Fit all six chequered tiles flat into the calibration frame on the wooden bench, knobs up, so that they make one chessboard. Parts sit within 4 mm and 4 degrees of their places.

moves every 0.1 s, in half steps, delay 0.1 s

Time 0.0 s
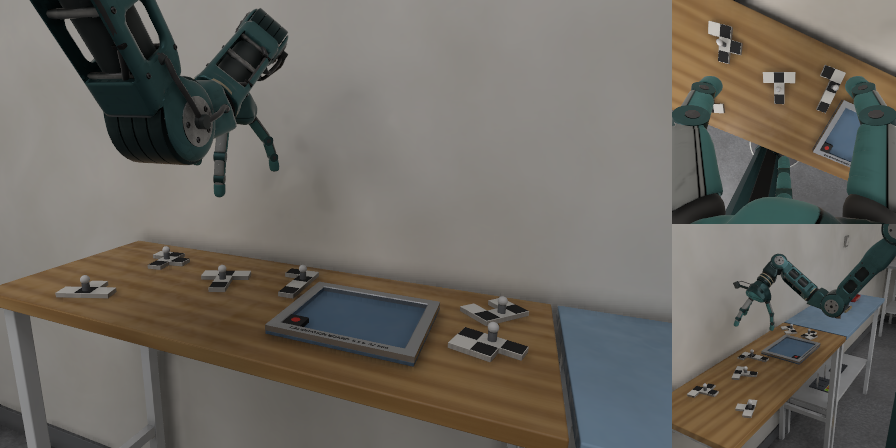C515 R453530452494596526586518452148t500416653i573542653m427542653e453507373

hold
R494502497500498500500t500506500i495497500m505497500
R486506496502496500500t500512500i490494500m510494500
R471514493502490500500t500511500i490494500m510494500
R453522488504484498500t500509500i491495500m509495500
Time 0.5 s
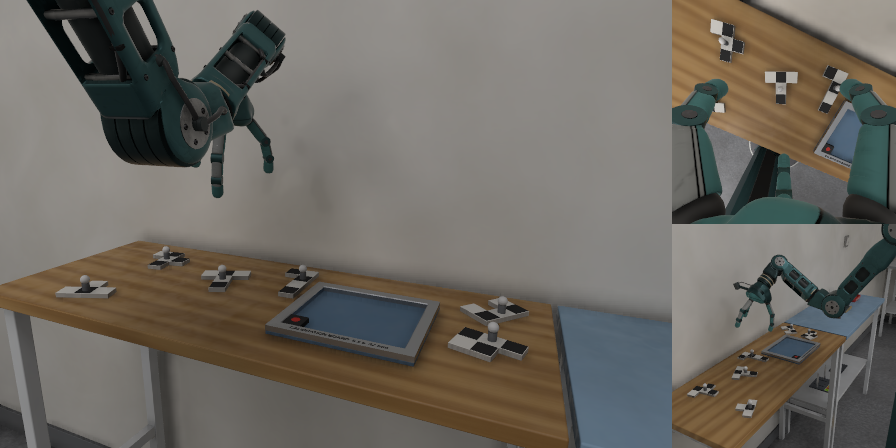C515 R451531451493596526587519454135t500424653i565538653m435538653e452507372

R436530482506480499500t500506500i491495500m509495500
R424534481506476501500t500505500i491495500m509495500
R416540478506472501500t500505500i491495500m509495500
R412546476508472501500t500507500i491495500m509495500
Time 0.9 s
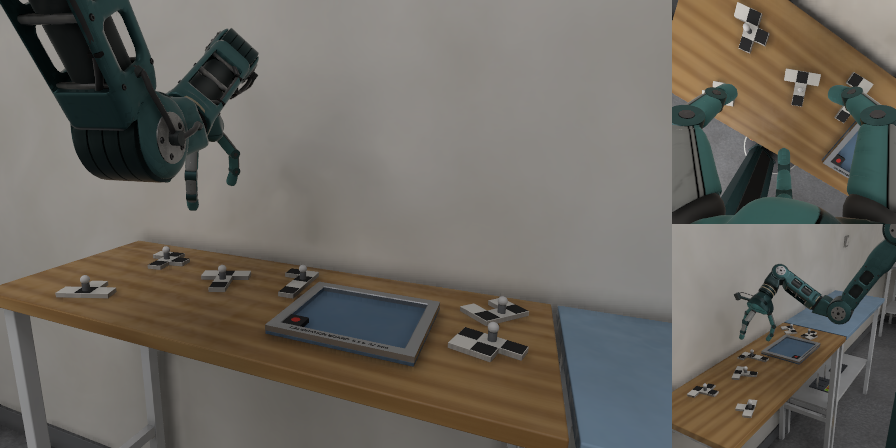C515 R436537448489595528593520469113t500433653i555532653m445532653e447511367

R412548478508472501500t500508500i490495500m509495500
R414548478508472501500t500508500i490494500m510494500
R416550478508472501500t500508500i490494500m510494500
R416552478508474501500t500508500i490494500m510494500
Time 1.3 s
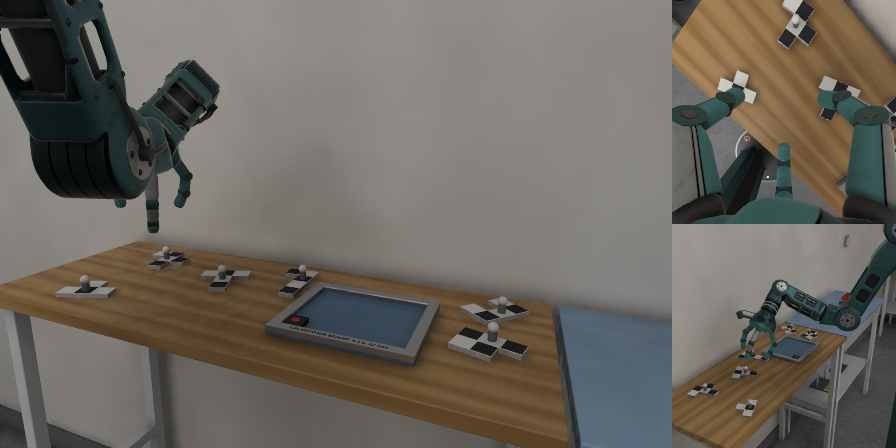C515 R417548443483593531597521491090t500442653i544525653m456525653e441514361

R418554478508474501500t500508500i490494500m510494500
R424556481508476501500t500508500i489494500m511494500
R434552482506478501500t500511500i489494500m511494500
R443546485504482502500t500512500i489493500m511493500
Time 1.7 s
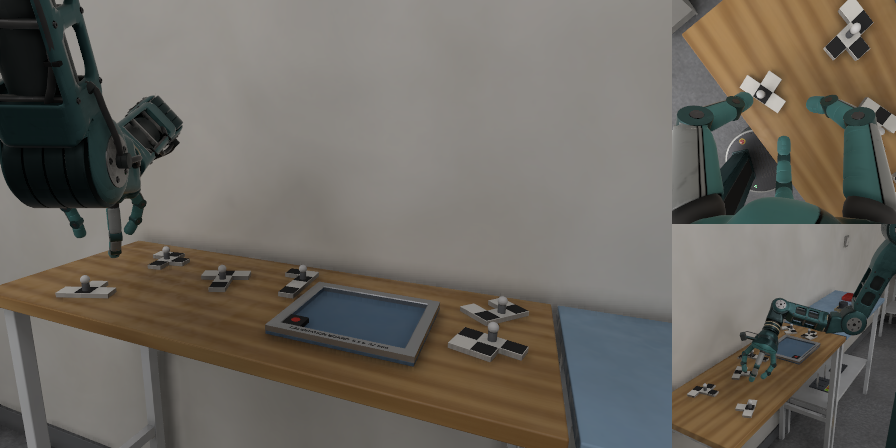C515 R400560439477592533597521510065t500452653i532518653m468519653e436516357

R457538489504486502500t500513500i489494500m511494500
R471532493504490500500t500513499i494497499m506497499
R482524496502494500500t500513499i496498499m504497499
R492516499t500502499i497498499m503498499
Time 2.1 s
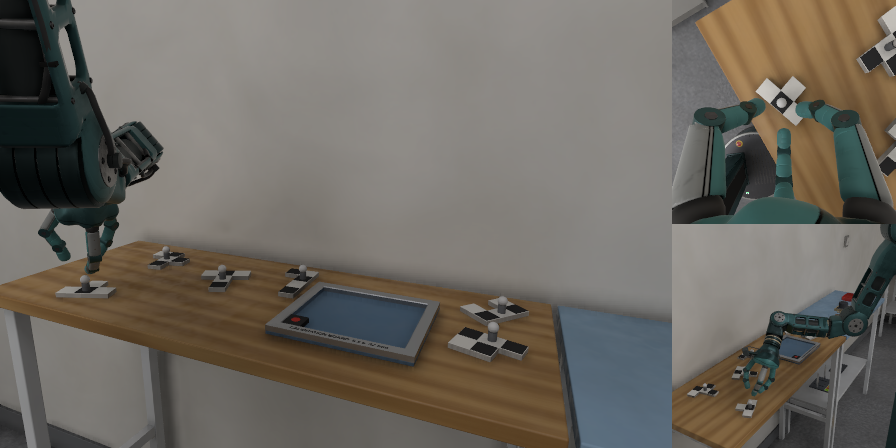C515 R391568437473591533596521520038t500468653i521512653m479512653e434516356

R498508500t500508497i486492494m514492494
Rt500502500i499500500m501500500
hold
Rt500501502
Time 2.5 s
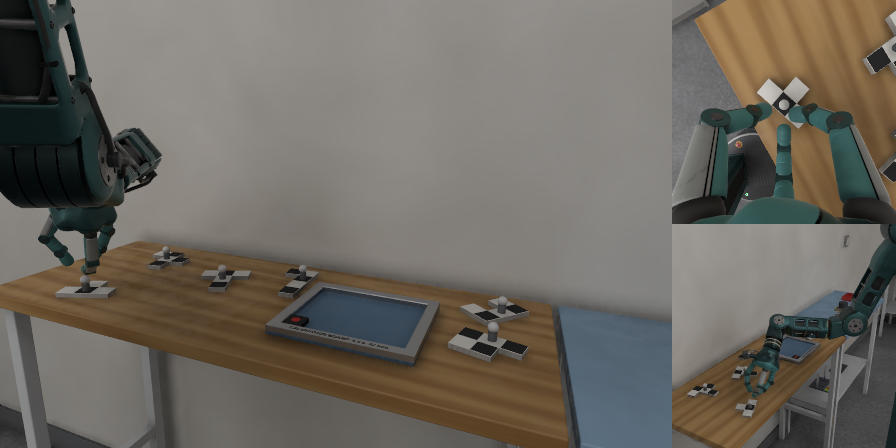C515 R390569437473591532596521521023t500475651i515508650m485509650e433516357

Rt500503501
Rt500509497i488493495m512493495
Rt500502500i501500500m499500500
hold
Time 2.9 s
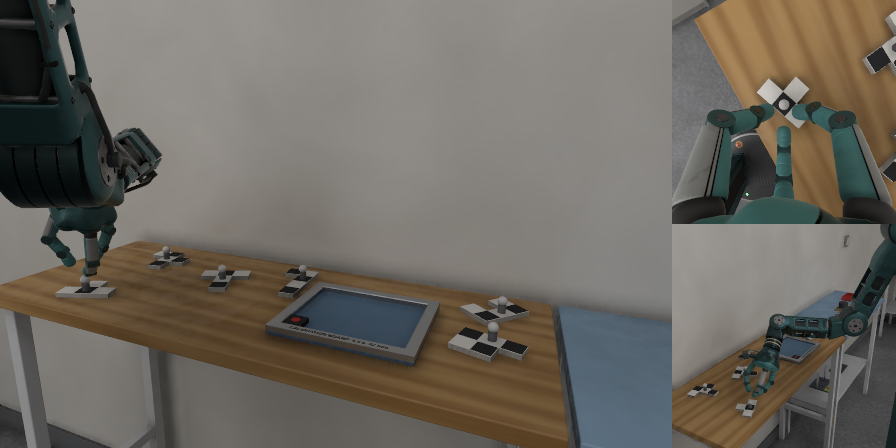C515 R390569437473591532596521521019t500480651i514508650m486508650e433516357

hold
R500506502
R495516505i501501501m499501501
R491526509
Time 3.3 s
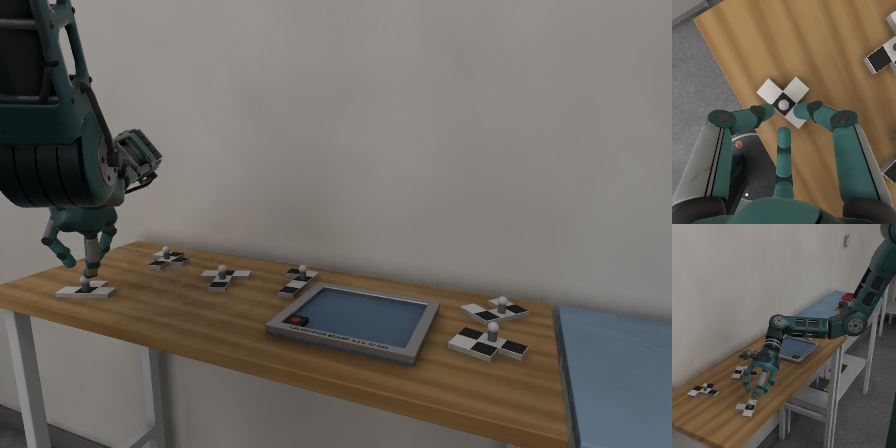C515 R390570437473591532596521520028t500478652i519511652m481511652e433516357

R488534513
R491530511
R493522507
R496512504
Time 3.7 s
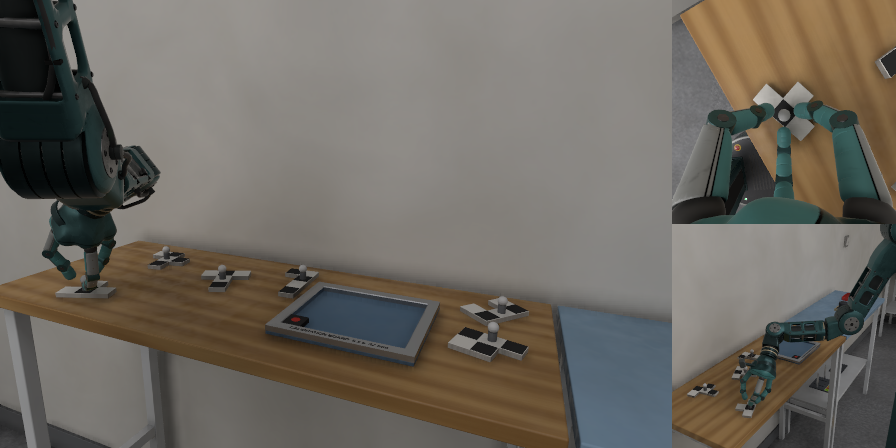C515 R388577439473591532596521520029t500478652i520511653m480511653e432514360

hold
R500500500
hold
Ri499500500m501500500
Rt500505500i495497500m505497500
hold
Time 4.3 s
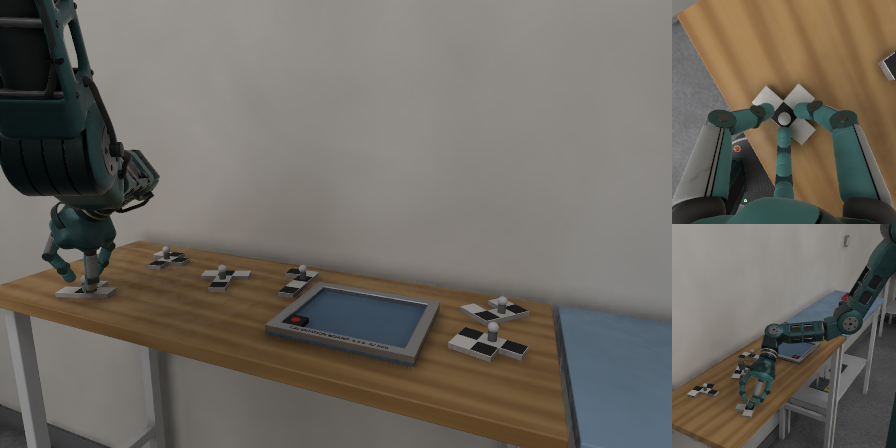C515 R388578440473591532596521521028t500478652i519511653m481511653e432514362

Rt500505500i495497500m505497500
Rt500505500i495497500m505497500
Rt500505500i495497500m505497500
Rt500505500i495497500m505497500
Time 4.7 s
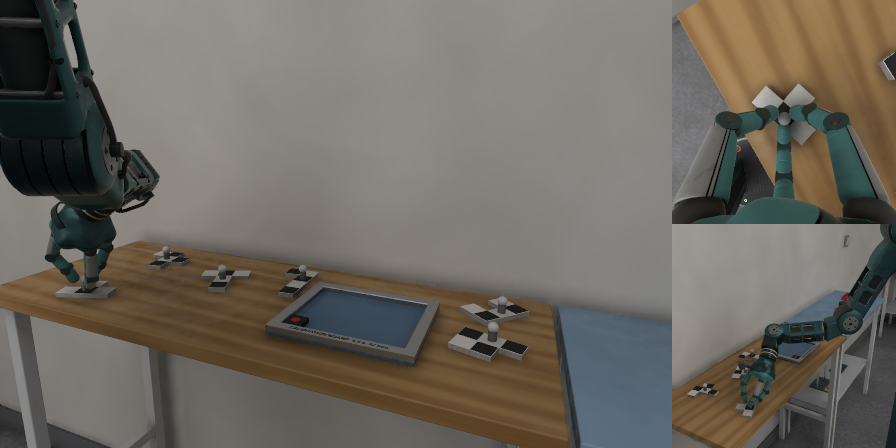C515 R388578440473591532596521521015t500484653i514508653m486508653e432514362

Rt500501500i498499499m502499499
Rt500507496i490494494m510494494
Rt500513492i482490488m517490488
Rt500517490i478487485m522487485
R502492500
R504480500
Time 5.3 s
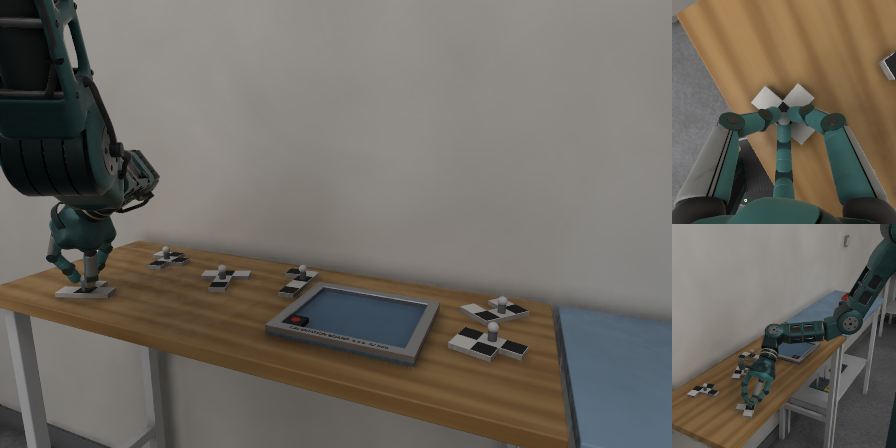C515 R388578440473591532596521521009t500487652i511507652m489506652e432514361

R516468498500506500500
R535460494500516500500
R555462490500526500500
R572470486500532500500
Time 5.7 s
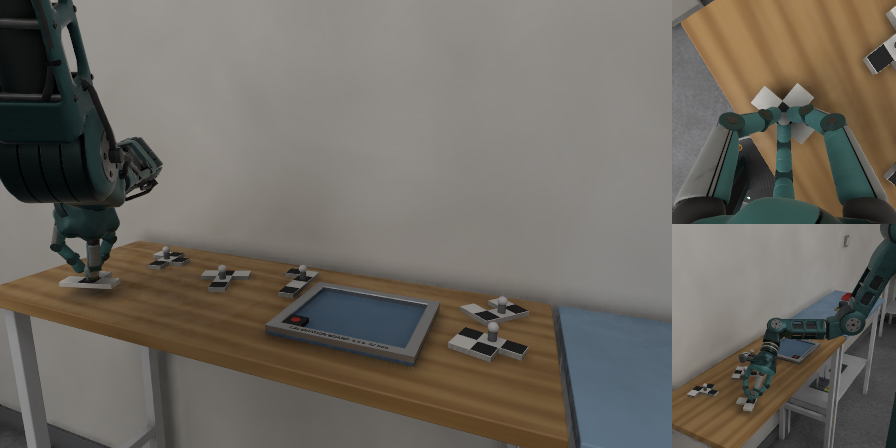C515 R391572439475591534597521515009t500487652i511506652m489506652e433516358

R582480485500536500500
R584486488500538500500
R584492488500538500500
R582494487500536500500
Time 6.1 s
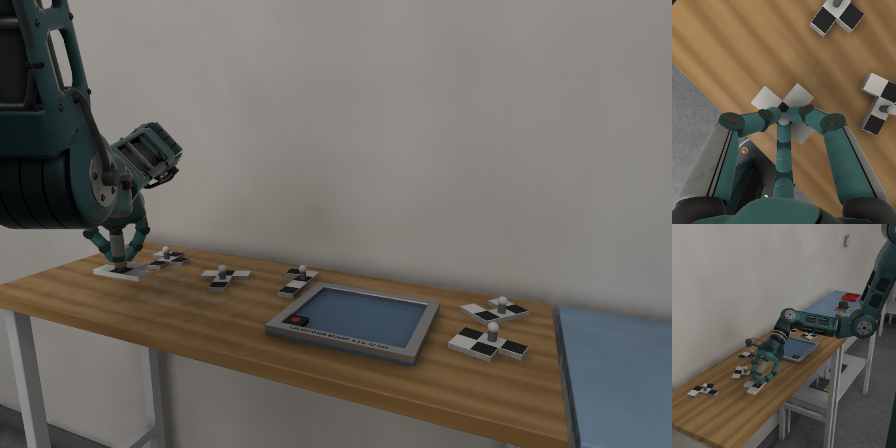C515 R409567436484591539597521490009t500487652i511506652m489506652e437519346

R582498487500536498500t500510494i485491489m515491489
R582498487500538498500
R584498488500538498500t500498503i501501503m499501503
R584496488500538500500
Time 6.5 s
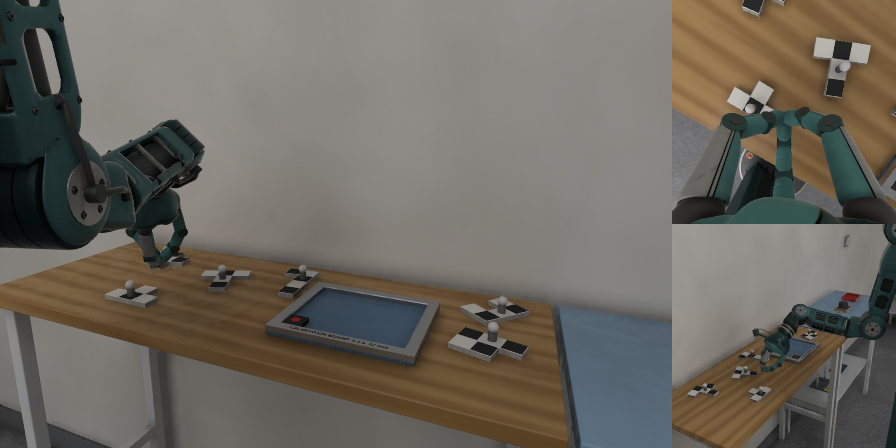C515 R427566434495591542591521464000t500493649i506503649m494503649e439521338

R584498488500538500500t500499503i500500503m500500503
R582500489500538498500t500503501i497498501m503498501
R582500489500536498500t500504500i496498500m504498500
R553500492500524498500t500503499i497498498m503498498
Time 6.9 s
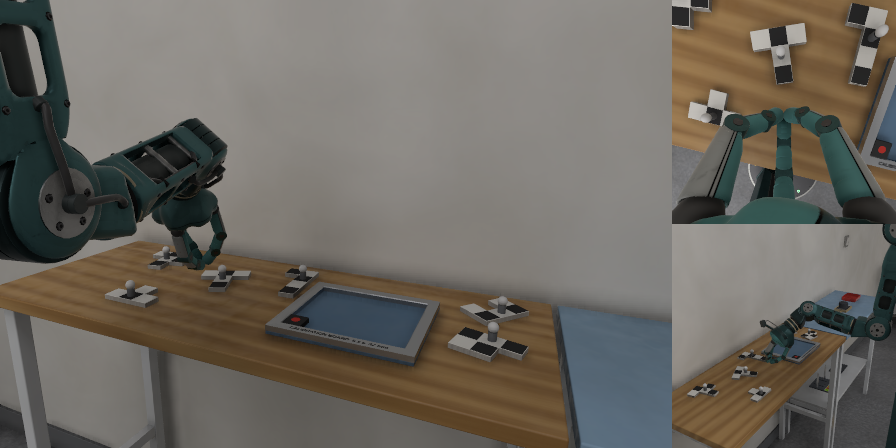C515 R445565431507591542577522440001t500491653i507504653m493504653e439521332

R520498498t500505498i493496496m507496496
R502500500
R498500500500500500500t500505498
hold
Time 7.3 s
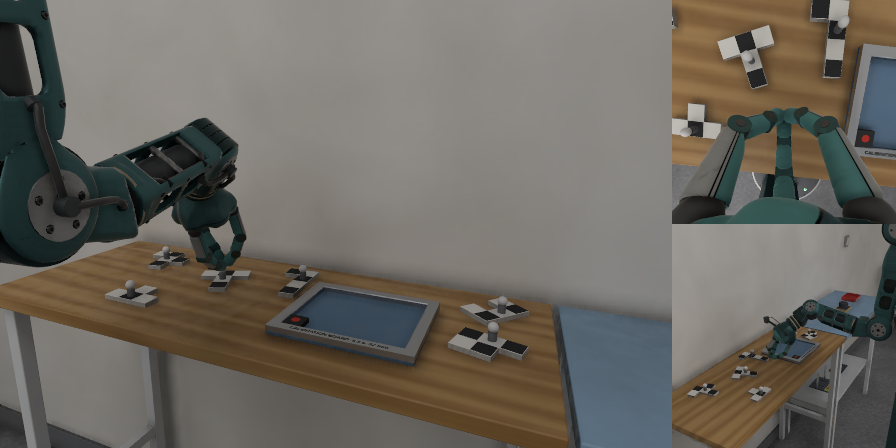C515 R453565430512591541570521432000t500492653i507504653m493504653e439521331

R500500500
Rt500502498i496497497m504497497
Rt500495499i503502499m497502499
Rt500488499i511506499m489506499
Rt500486500i513507500m487507500
hold
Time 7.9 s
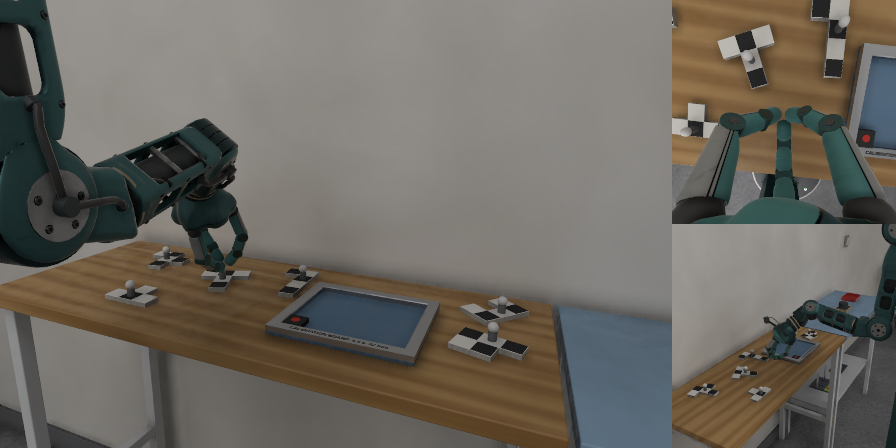C515 R452565430512591541570521432012t500485652i512507652m488507652e439521331

hold
hold
hold
hold
R492498499500496500500
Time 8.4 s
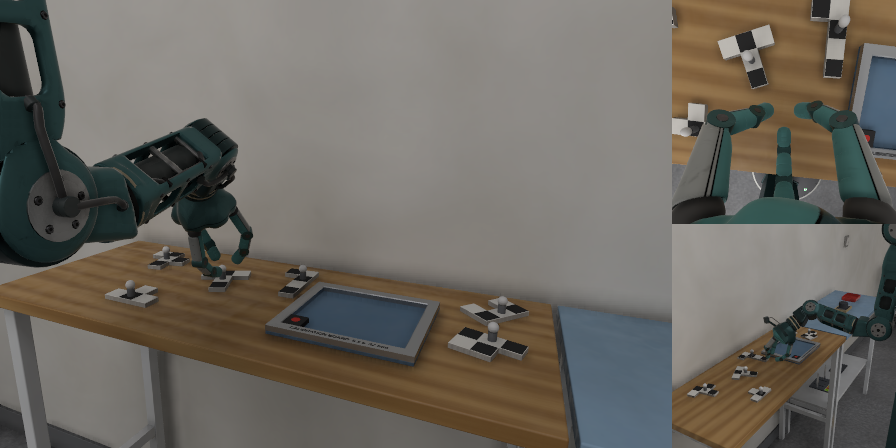C515 R452565430512591541570521432029t500477652i520511653m480511653e439521331

R482496500500492500500
R468496500500486500500
R456496501500482500500
R440494499500474500500
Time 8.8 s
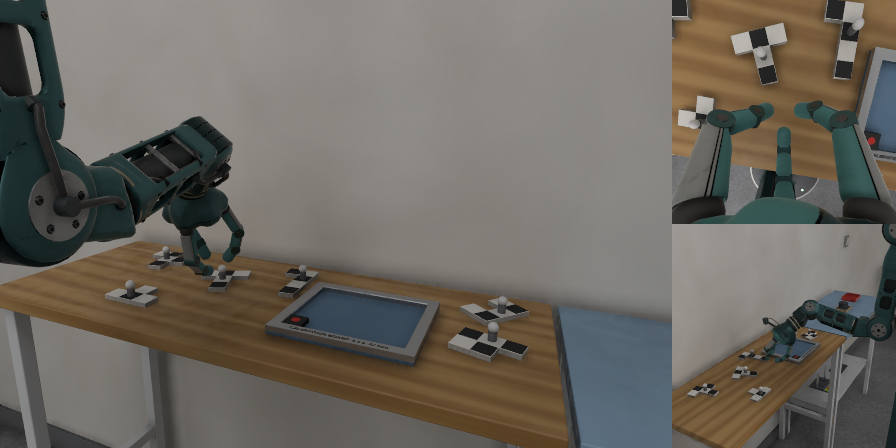C515 R447564430509591541575521438029t500477652i520511653m480511653e439521331

R428494500500468500500
R421496501500466500500
R421500501500466500500
R423504501500466502500
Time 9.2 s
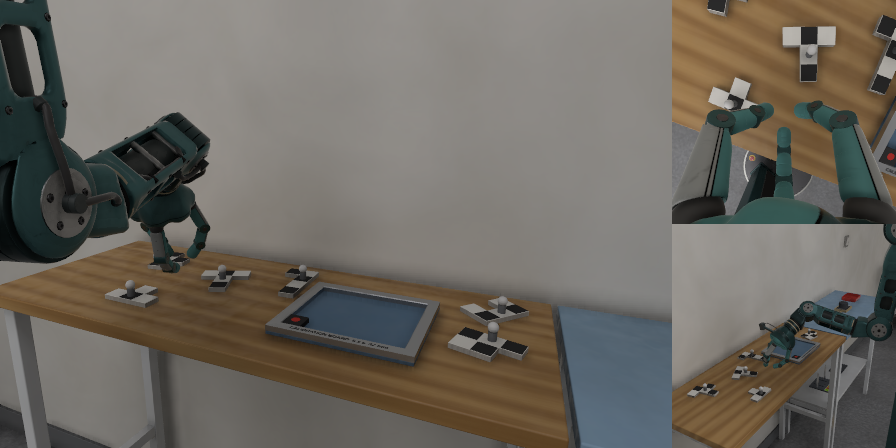C515 R431563430500591542588521456029t500477652i520511653m480511653e439521332

R427508502500468502500
R437510501500472500500
R448514500500478500500
R460518499500484502500
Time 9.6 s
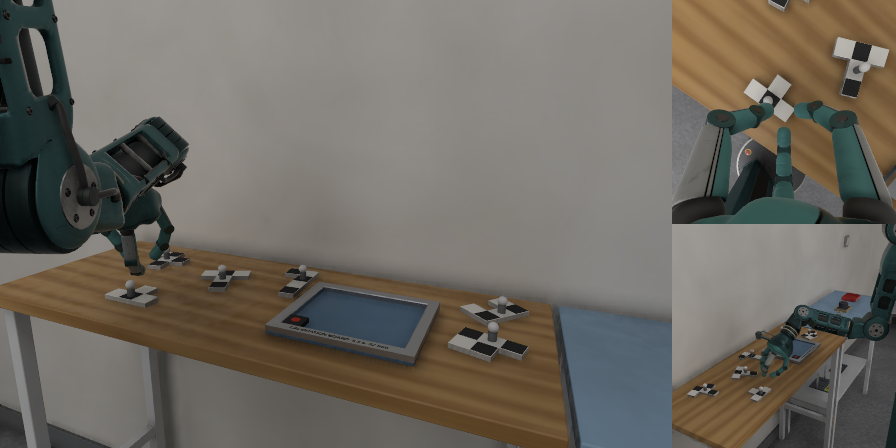C515 R417565430491591541595520477029t500477652i520511653m480511653e438521336

R474520501500488502500
R486516500
R496510502500498500500
R500506500
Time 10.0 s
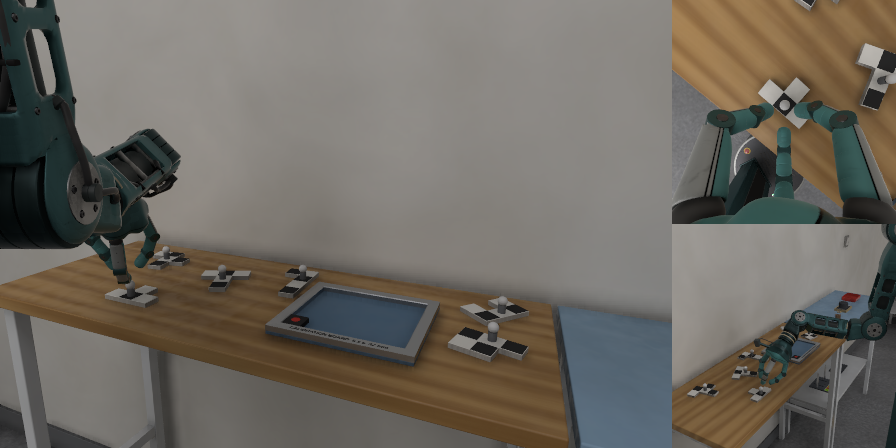C515 R411569430487591540596521484029t500477652i520511653m480511653e438521338

hold
hold
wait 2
R500508504
R499518508
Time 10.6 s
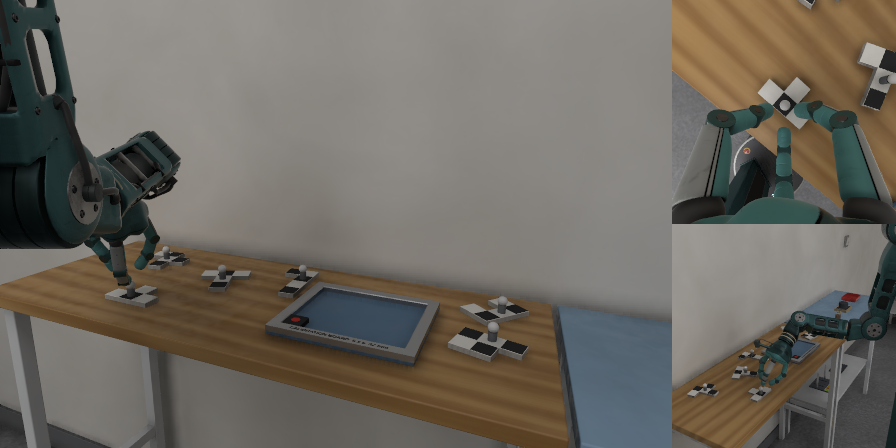C515 R411570430487591540596521484029t500477652i520511653m480511653e438521338

R496528514
R496532516
R496526514
R497518508
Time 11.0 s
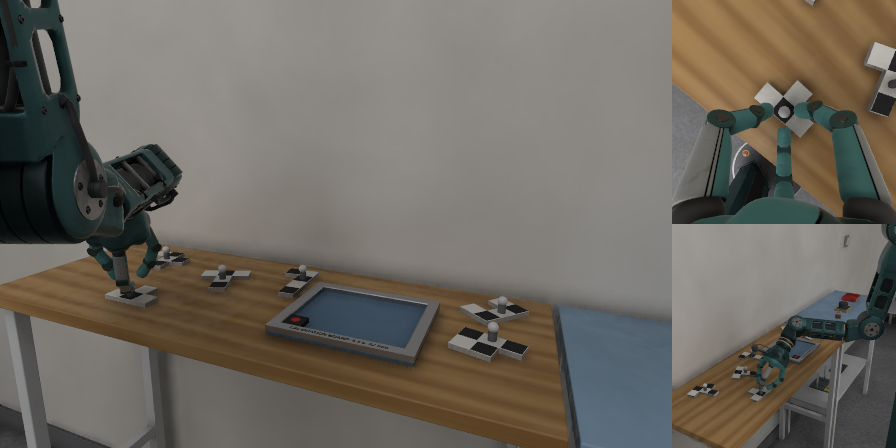C515 R411575433487591540596521484029t500477652i520511653m480511653e438520341

hold
R500502500
hold
hold
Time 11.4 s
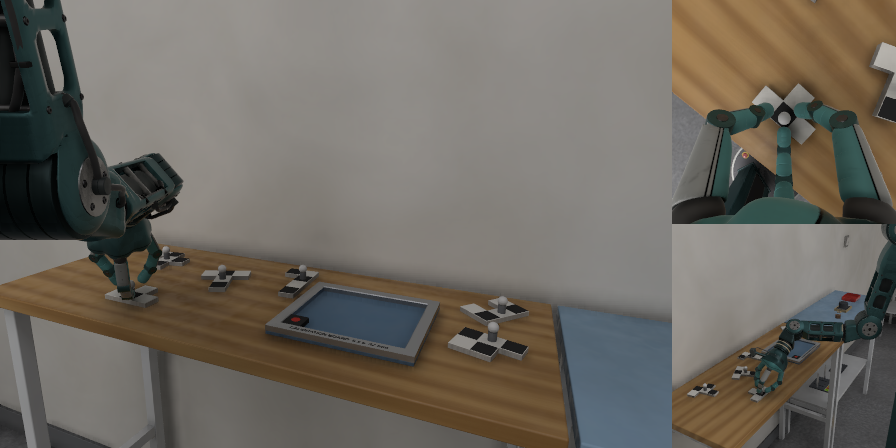C515 R410577434487591540596521484029t500477652i520511653m480511653e437520343

hold
Rt500505500i495497500m505497500
hold
Rt500505500i495497500m505497500
Rt500505500i495497499m505497499
Rt500505500i495497500m505497500
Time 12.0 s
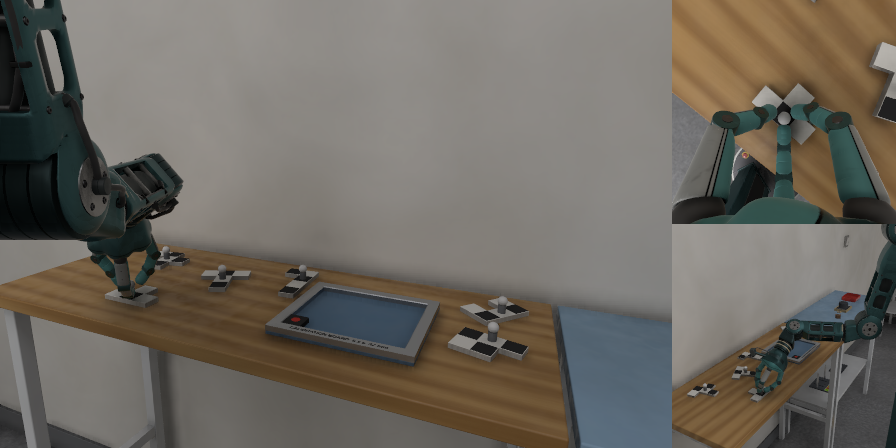C515 R410577434487591540596521484020t500482652i516509653m484509653e437520343

Rt500505500i495497500m505497500
Rt500505500i498499500m502499500
Rt500506497i492495495m508496495
Rt500512493i484491489m516491489
Rt500517489i478487484m522487484
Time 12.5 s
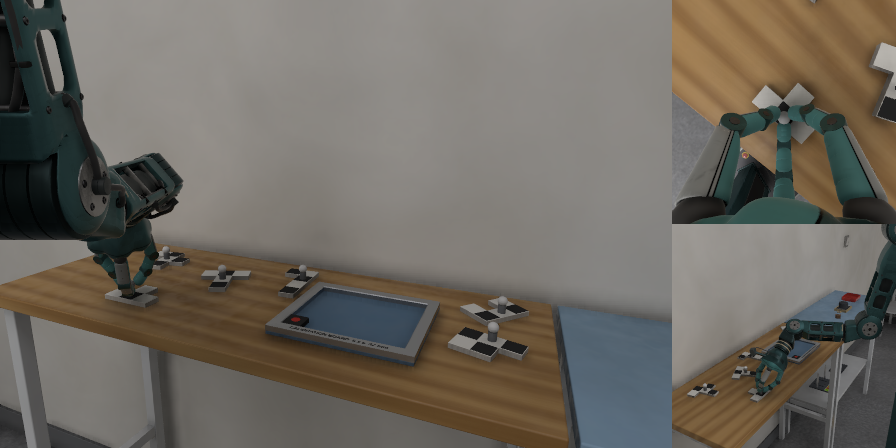C515 R410577434487591540596521484011t500486653i512507653m488507653e437520343

R500494500m521488486
R502480500t500516491i480488486
R516468498500506500500
R537460494500516500500
